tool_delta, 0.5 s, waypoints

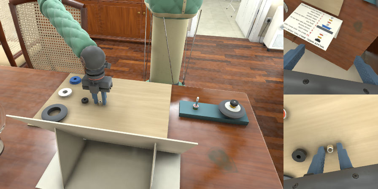R -172 552 617, 0 100 0, 98 0 -17, 27. L 232 66 465, -35 90 -27, 94 33 -12, 110. Camera 578, 1 64 77, 100 -1 0

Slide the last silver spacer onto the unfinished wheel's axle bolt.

R501499503500500500481 L500500499
